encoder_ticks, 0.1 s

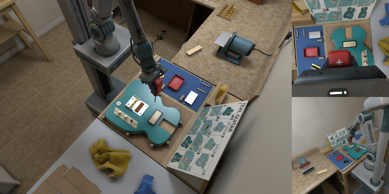R joints 0 13 -21 120 24 29 -38, 521 -130 240, 36 -1 -93, -1 -100 1, 42. Torso joints 607. Base. Camera 748 -555 988, -28 41 -87, 82 58 1
2045,2198,1807,3418,2319,2376,1613,42,607,0,0,2048

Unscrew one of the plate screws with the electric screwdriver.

2113,2198,1820,3446,2366,2362,1513,32,607,0,0,2048
